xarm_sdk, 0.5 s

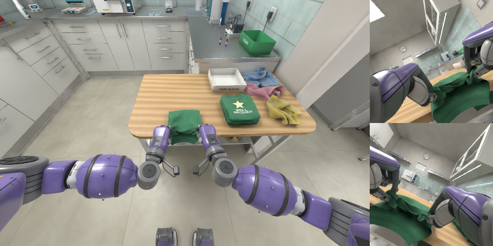R 480 -61 844, 66 23 -72, 73 3 68, 0, tips 16 40 123, 17 55 124, 7 44 64, -10 43 57. L 476 64 844, 67 -19 -72, -73 -2 -68, 0, tips 16 -38 123, 16 -55 125, 6 -45 65, -10 -43 58. Base. Head 0 52. Camera 160 0 1312, 62 0 -78, 0 -100 0
right.set_servo_cartesian([479.6, -60.6, 844.4, 136.6, -8.5, 100.4])
right.set_gripper_position(0)
right.move_thumb(15.8, 40.1, 123.3)
right.move_index(16.9, 55.1, 124.4)
right.move_middle(6.9, 44.2, 64.4)
right.move_ring(-10.0, 42.6, 57.4)
left.set_servo_cartesian([475.6, 64.0, 844.1, -136.5, -8.7, -96.4])
left.set_gripper_position(0)
left.move_thumb(16.0, -38.4, 123.0)
left.move_index(16.3, -54.9, 124.8)
left.move_middle(6.3, -44.6, 65.3)
left.move_ring(-9.9, -42.7, 57.8)
base.move(0.0, 0.0, 0.0)
head.move(-0.1, 51.7)

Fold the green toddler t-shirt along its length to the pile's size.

right.set_servo_cartesian([476.9, -61.4, 832.8, 131.3, -7.5, 100.8])
right.move_thumb(15.2, 41.2, 122.4)
right.move_index(16.6, 52.4, 123.4)
right.move_middle(6.4, 44.2, 65.0)
left.set_servo_cartesian([475.6, 63.8, 832.2, -131.6, -7.9, -97.2])
left.move_thumb(15.9, -41.1, 122.2)
left.move_index(16.5, -51.1, 123.5)
left.move_middle(5.9, -44.6, 64.7)
left.move_ring(-9.9, -42.7, 57.9)
